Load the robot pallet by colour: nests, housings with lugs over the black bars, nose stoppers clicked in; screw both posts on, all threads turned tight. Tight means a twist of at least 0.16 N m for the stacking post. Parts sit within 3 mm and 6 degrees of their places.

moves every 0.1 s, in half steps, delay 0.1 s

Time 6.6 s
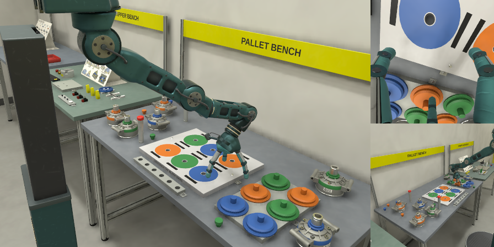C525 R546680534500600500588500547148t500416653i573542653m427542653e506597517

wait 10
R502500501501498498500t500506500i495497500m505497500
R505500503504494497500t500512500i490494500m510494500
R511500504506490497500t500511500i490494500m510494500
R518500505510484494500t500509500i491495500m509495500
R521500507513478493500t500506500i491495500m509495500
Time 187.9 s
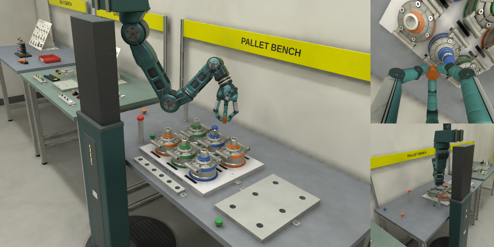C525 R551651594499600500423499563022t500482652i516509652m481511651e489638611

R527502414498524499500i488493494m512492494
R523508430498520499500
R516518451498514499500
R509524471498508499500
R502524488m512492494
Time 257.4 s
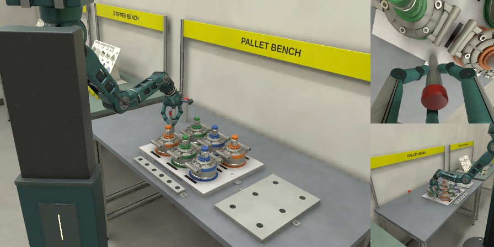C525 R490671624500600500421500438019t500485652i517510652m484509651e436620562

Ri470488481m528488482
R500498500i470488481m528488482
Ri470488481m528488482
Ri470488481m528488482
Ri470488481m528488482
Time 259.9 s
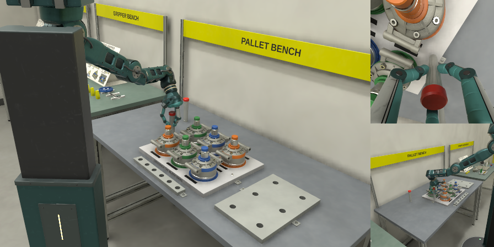C525 R490671623501600500440500580021t500483652i518510652m484509652e445596584

R493506505510458510500t500499500i501501500m499501500
R496510503514436517500t500499499i502501499m499501499
R499512502513416521500t500500499i503502500m498501500
R501514503511402522500t500499498m496502500
R501512503506398517500i501500500m498501500
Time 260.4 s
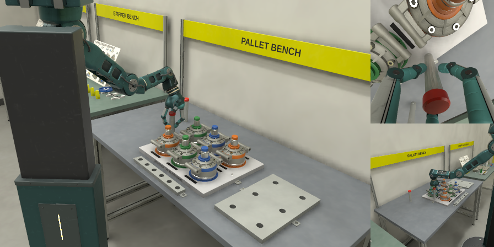C525 R490673624483598504406483530029t500478653i520512652m481511652e444607574

R500506504503398511500
R499502506502400505500
R498500503502406501500t500502499
R497500501503422499500
R500500500501444498500t500502500
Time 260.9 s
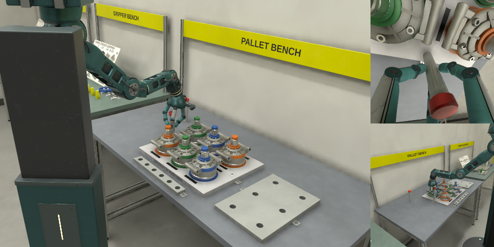C525 R489673624481597488418478447029t500478651i520512652m480512652e444610571

R500500500500474500500
R500500500
R500500500500500500500
hold
hold
hold
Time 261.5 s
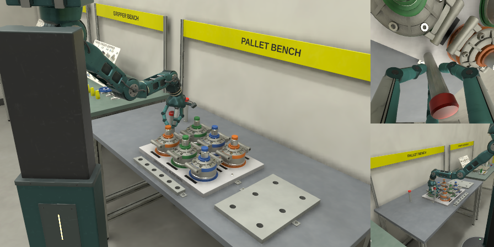C525 R490673624483598486425478438029t500479652i520512652m480512652e445610571

hold
R498502499
hold
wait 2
R502500497500502500500t500498501i497499501m503498501
R503498495500506500500
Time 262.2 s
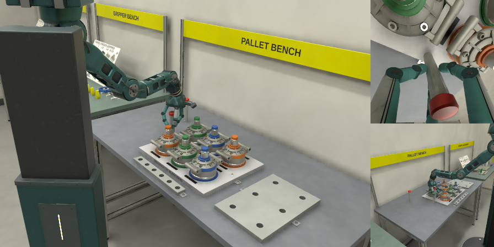C525 R490674624483598486425478438029t500479652i520512652m480511652e444610570

R502498497500506500500
R501500498500508500500i496498500m505497500
R500500500500528500500i496497500m505497500
R501500498500554500500i495497500m503498500
R501500498500578500500t500504499i496498498m504497498
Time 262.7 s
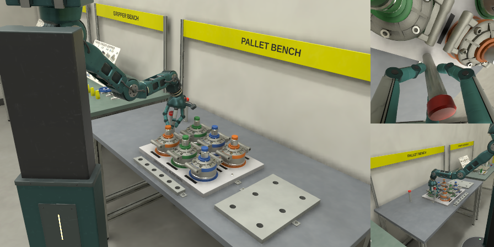C525 R490673624481597489415478452024t500477653i517510653m484509654e444610570

R501500498500594500500t500511496i489494494m513493493
R501500498500600500500t500517493i482490489m520488487
R501498498500602500500t500518491i480488487m523487485
R501498498500604500500
R499498497500604500500i481489488
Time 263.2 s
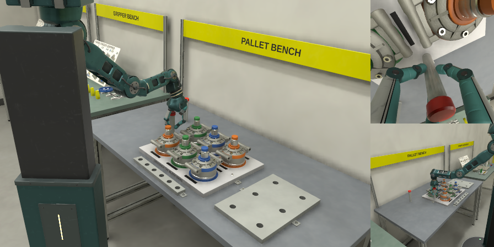C525 R490674624479597509409477536020t500479652i514508652m485509653e445608573

R499498497500602500500t500516492
R499498497499602502500
R497498496499602502500
R497498496500602500500
R497498496502602501500
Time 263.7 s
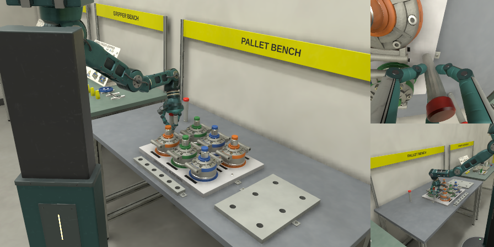C525 R490674624496597522477477595020t500479652i514508652m485509653e448602576

R497498496501602503500
R496498495501602503500
R495498497501604503500
R495498497501604503500
R495498497502604501500
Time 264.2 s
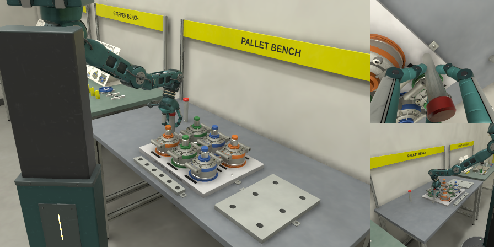C525 R490674624518597515572477566020t500479652i514508652m485509653e451599577

R494498499502602501500
R494498499502602501500
R496498500503602502500
R496498500503604502500t500516493m522486485
R495498502502604501500
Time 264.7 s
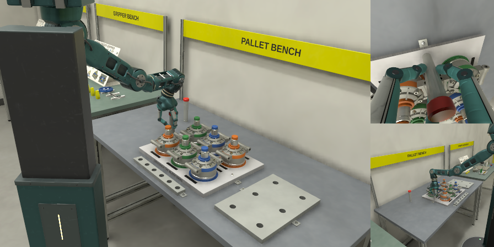C525 R490674624522597495595477479020t500479652i514508652m485509653e451602574

R495498502503602499500
R496498503503602499500
R496498503503604499500m522486485
R496498503503604499500m522486485
R498498503503604499500m522486485
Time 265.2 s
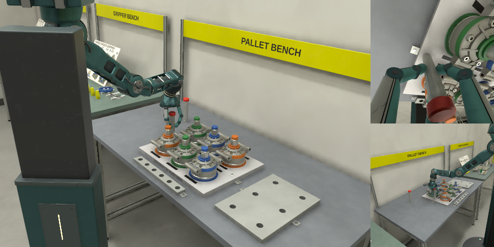C525 R490674623510597479545477414020t500479652i514508652m485509653e449606571

R498498503501602498500m522486485
R498498503501600498500m522486485
R498498503502586497500m522486485
R500498504502568497500m522486485
R500498504501540498500m522486485
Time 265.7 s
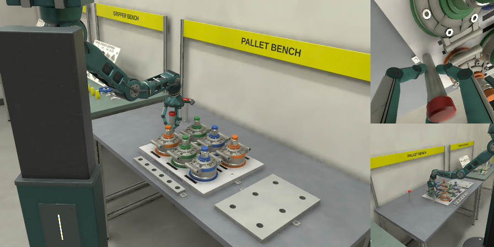C525 R490674623491597479463477410020t500479652i514508652m485509653e446610570

Rm522485485
Ri481490488m522485485
Rm522485485
Rt500512495i485492492m517489490
R499498506501496498500t500504498i495497497m506496497
R500498509501488498500t500499500i501500500m499500500
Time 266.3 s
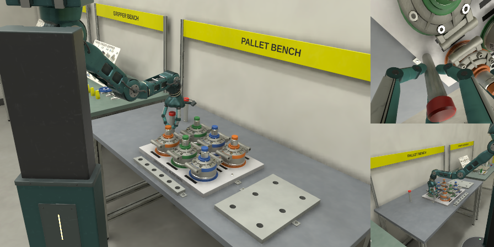C525 R490674623489597480453477415020t500479652i514508652m485509653e445610570

R499498511502468501500t500499500
R497498510502444501500t500498500i501501500m499501500
R499498506501420498500t500497500i500500499m498501500
R498498503501402498500i500500499m497502500
R496498503500396500500t500499500
